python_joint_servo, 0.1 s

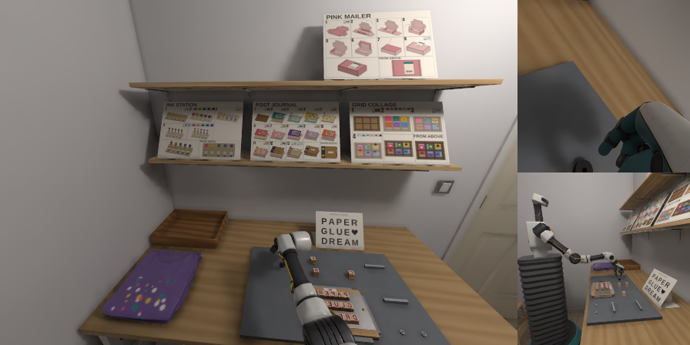R joints 39 8 57 10 -59 -8, 644 -297 70, -1 -1 -100, 100 4 -1, 19, tips 15 23 124, 15 70 125, 6 43 74, -10 40 66, -21 39 59. Torso joints 456. Base. Camera 83 -27 757, 90 -24 -37, -26 -96 0
arm.servo_j([0.678, 0.136, 0.989, 0.179, -1.032, -0.134])
arm.gripper.move(0.019)
arm.move_thumb(0.015, 0.023, 0.124)
arm.move_index(0.015, 0.070, 0.125)
arm.move_middle(0.006, 0.043, 0.074)
arm.move_ring(-0.010, 0.040, 0.066)
arm.move_little(-0.021, 0.039, 0.059)
torso.move(0.456)
base.move(0.000, 0.000, 0.000)

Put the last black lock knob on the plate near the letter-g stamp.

arm.servo_j([0.681, 0.131, 0.941, 0.185, -0.981, -0.150])
arm.move_ring(-0.010, 0.041, 0.065)
